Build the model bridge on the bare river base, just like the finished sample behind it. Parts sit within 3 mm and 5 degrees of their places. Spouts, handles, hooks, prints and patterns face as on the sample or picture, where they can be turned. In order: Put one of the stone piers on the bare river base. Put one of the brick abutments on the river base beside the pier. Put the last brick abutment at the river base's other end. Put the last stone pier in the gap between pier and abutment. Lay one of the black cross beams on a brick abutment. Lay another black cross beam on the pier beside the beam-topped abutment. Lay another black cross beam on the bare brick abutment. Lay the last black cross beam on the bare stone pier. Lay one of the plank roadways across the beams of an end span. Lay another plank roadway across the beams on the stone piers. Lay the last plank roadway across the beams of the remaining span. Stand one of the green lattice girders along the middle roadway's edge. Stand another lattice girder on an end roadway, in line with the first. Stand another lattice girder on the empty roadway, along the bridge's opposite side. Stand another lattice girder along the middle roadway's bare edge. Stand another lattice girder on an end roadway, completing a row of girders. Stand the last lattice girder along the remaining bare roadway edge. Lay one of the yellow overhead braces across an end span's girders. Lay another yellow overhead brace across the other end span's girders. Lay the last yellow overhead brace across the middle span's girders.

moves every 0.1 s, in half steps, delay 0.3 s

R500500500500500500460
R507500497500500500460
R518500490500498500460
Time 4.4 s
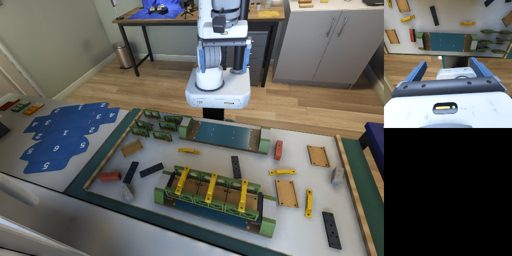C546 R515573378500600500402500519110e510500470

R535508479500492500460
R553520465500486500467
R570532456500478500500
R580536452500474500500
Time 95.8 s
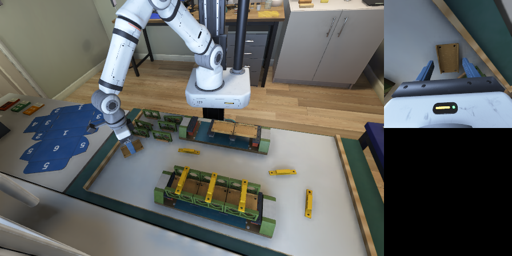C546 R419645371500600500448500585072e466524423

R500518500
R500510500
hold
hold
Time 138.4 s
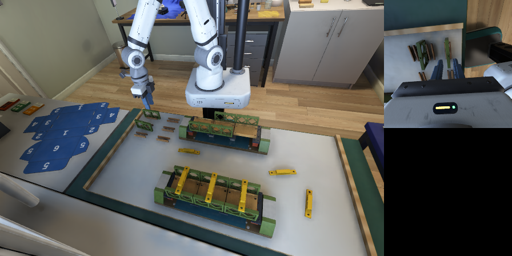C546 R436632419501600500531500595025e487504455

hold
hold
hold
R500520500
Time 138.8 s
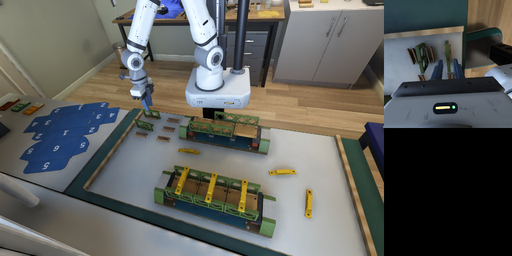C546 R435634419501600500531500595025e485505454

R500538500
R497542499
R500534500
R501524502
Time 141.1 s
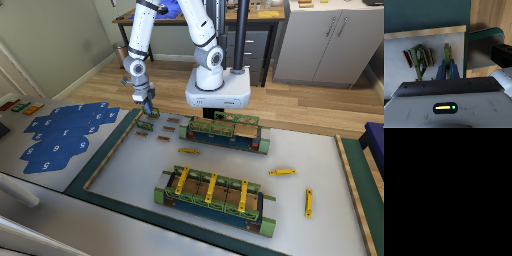C546 R436636419500600500531500595009e484505453

R588472468
R593480468
R595486467
R594488465
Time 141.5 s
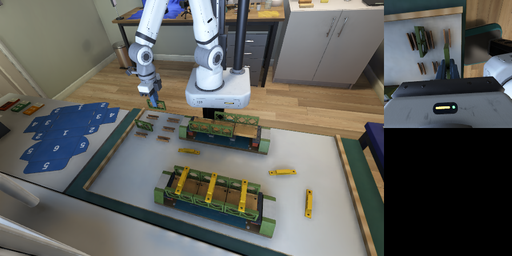C546 R450626413500600500531500595009e498502459

R593490464
R596494465
R596496465
R592498466
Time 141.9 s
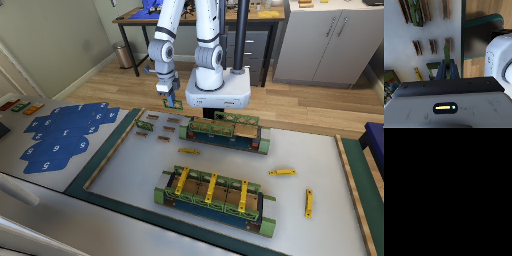C546 R471623406499600500531500595009e506500464

R585502469
R572508475
R547514483
R522516491
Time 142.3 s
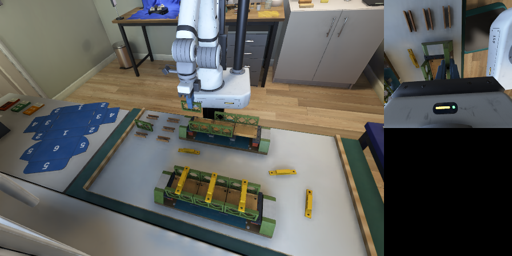C546 R490622399499600500531500595009e508500465

R507512497
hold
hold
hold
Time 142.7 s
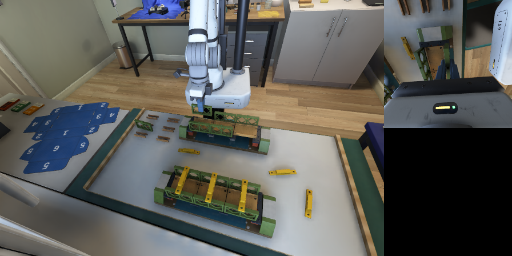C546 R497625397500600500531500595009e508501462

hold
R507508497
R515516494
R513518495
R504514498
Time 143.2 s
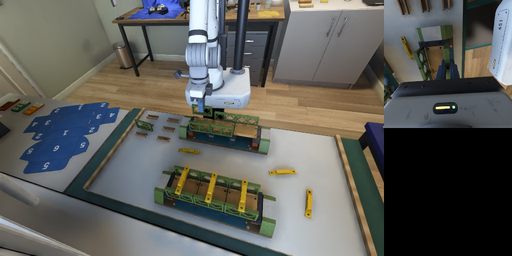C546 R497626397500600500531500595009e508501462

R500512500
R499512498
hold
hold
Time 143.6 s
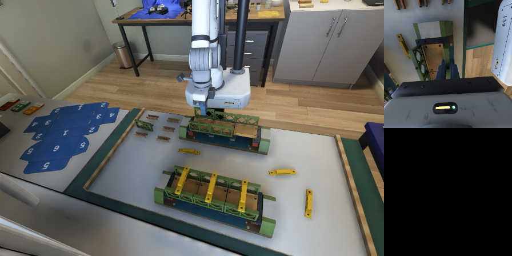C546 R499629396500600500531500595009e508501458

hold
R500504500
R500508500
hold
hold
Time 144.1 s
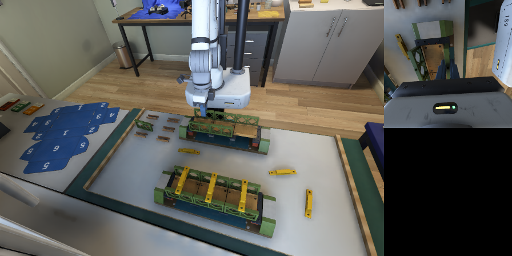C546 R499630396500600500531500595009e508501456

R500504500502500499516
hold
hold
hold
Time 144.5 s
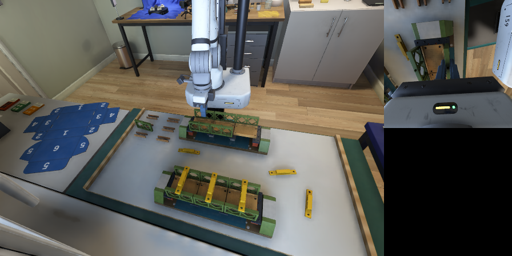C546 R499631396500600500531500595009e508501456

hold
hold
R500488500
R500470500
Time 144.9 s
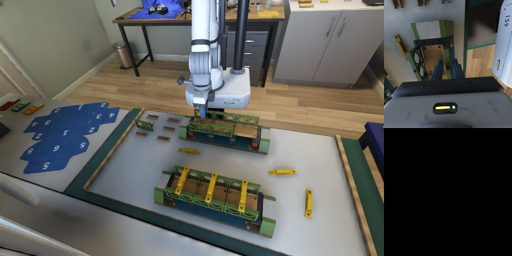C546 R499632396500600501531499595025e508502455

R492450501
R477432503500502500500
R450434504
R420452505500504500500
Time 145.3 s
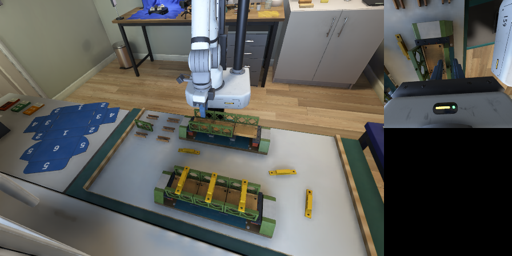C546 R499629396500600501531499595025e508501458

R400476505500506500500
R393498508
R393514508501504502500
R392524506501506502500
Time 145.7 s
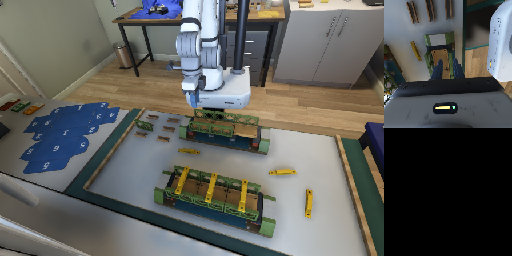C546 R486615397501600500533499594025e508500467

R392530506501506502500
R392534506501504502500
R394536505501504502500
R395538507501504502500
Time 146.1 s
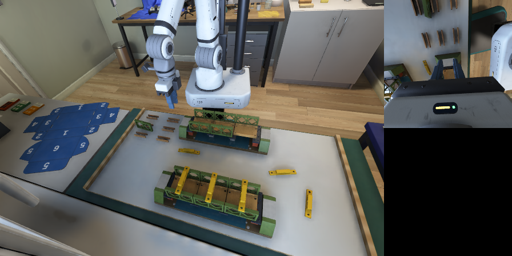C546 R466617398501600500537499593025e503501460

R403540506501504502500
R415542505501504502500
R439540504
R466532501
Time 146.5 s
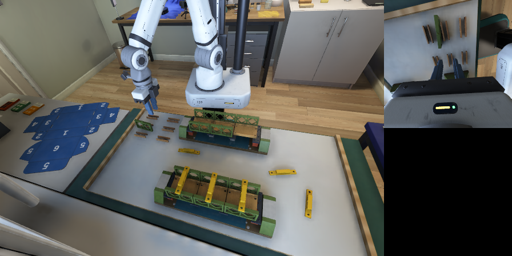C546 R440626399501600501540499592025e486506448

R486520502
hold
R500502500
hold
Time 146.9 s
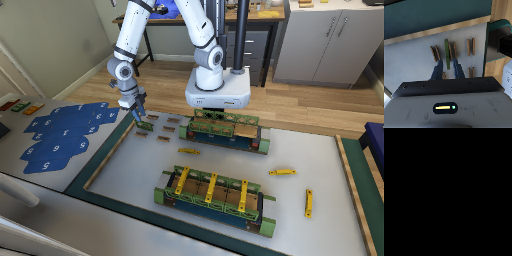C546 R429632400501600501541499591025e479509444

hold
hold
R500520500498502501500
R500538500
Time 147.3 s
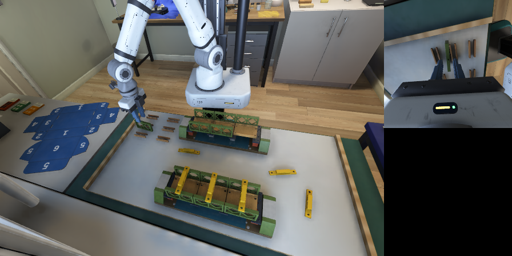C546 R429634400501600501541499591025e478510443

R500542500
R500536500
R500524500
R500514500
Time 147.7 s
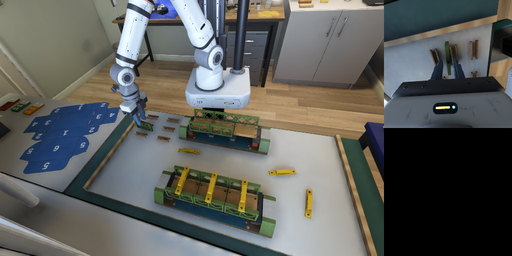C546 R429639400500600500542500591025e476511442

R500506500
hold
hold
hold
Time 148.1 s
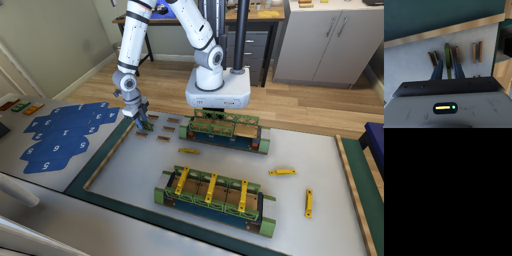C546 R429644400500600500542500591025e473513439

R501500502500500500475
hold
hold
hold
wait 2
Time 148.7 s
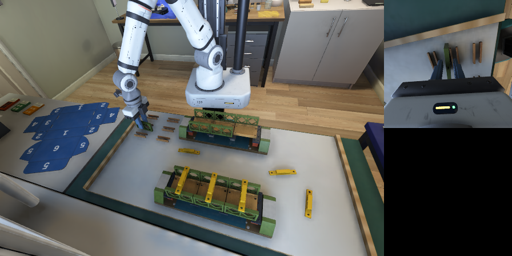C546 R429644400500600500542500591019e473513439

R500498500
R500496500
R500486500
R500470500
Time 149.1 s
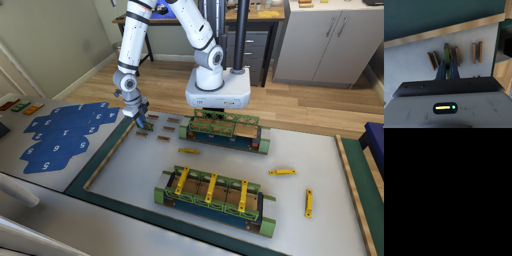C546 R429644400500600500542500591009e473513439

R511452495
R532436489
R555430481500498500500
R574436476500496500500
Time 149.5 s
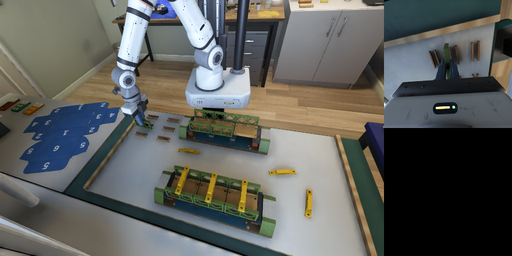C546 R429638400500600500542500591009e477511442

R585448471
R591456469499498498500
R595460469499496498500
R599464468
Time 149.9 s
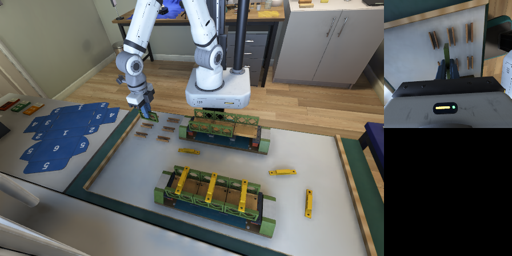C546 R442625395499600500540500591009e487506447

R598468466499498498500
R599470468501498497500
R599470468501496497500
R598468466
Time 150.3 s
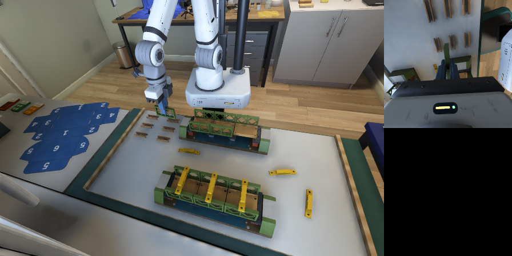C546 R465616388499600500538500592009e501502454

R598468466499498498500
R600468465499498498500
R601470467499496498500
R598470466
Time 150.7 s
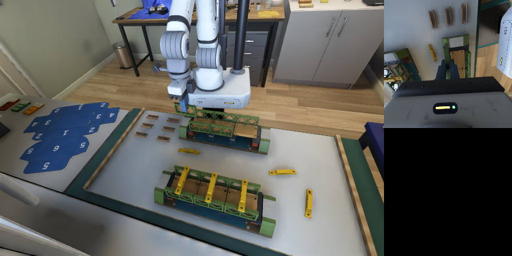C546 R487609381500600500536500593009e507501457

R600472465499498498500
R602478464499498498500
R602494464499496498500
R600514465
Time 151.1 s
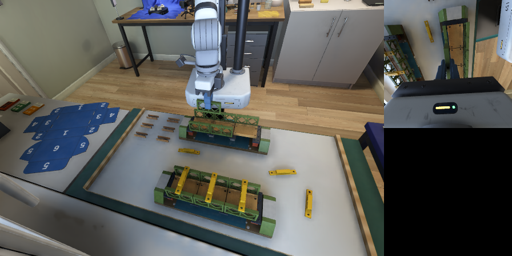C546 R506603375500600500535500594009e509501458

R588540468502498499500
R572568475500498500500
R551584481499498498500
R528586489499498498500
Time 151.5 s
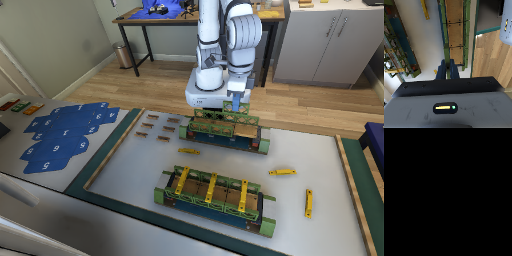C546 R530605367500600501532500595009e514503448

R511572495499498498500
R506548498
R502524499
hold
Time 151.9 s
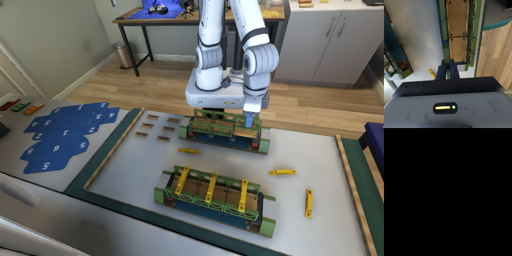C546 R537622364500600500531499595009e519507436

hold
hold
R500500500
hold
hold
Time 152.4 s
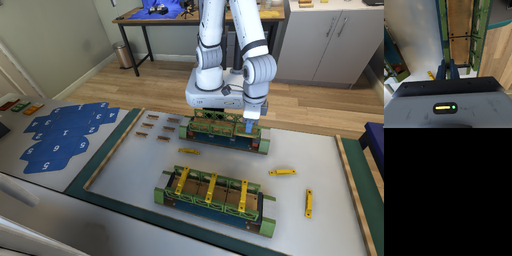C546 R537625364500600500531500595009e519508434

R493510503
R484518504501500502500
R488518503
R496514502
R500512500
R500512500
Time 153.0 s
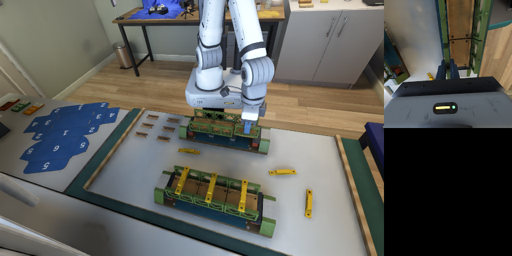C546 R535628365500600500531500595009e519508433

hold
hold
hold
R500504500
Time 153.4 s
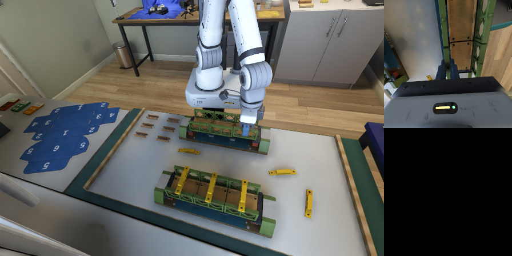C546 R535630365500600501531500595009e519509432

R500508500
hold
hold
R500504500500500500540
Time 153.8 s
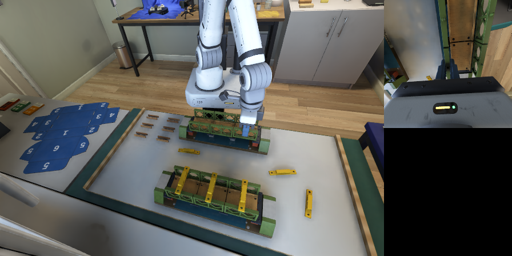C546 R535631365500600500531500595009e519509431

R500504500500500500540
R500502500500500500540
R500500500500500500540
R501498502500500500536
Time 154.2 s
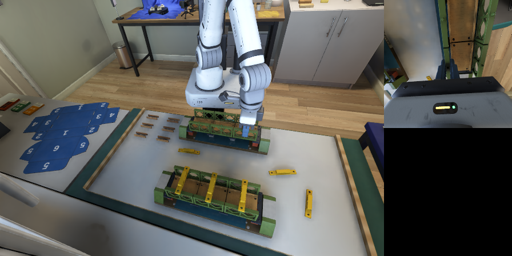C546 R535631365500600500531500595012e519509431

hold
R500500500
hold
R500496500
